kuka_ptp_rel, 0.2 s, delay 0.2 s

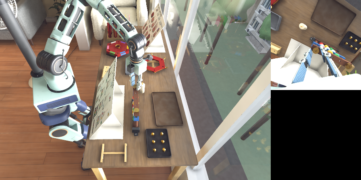R joints -37 46 -80 117 51 65 -88, 416 -154 206, 0 0 -100, 37 -93 0, 35. Torso joints 375. Base. Camera 140 -758 921, 27 60 -75, 92 -39 2

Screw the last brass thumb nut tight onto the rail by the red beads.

PTP_REL {A1 0.01, A2 0.03, A3 0.08, A4 -0.08, A5 -0.04, A6 0.00, A7 -0.13}
GRIP(12.8)
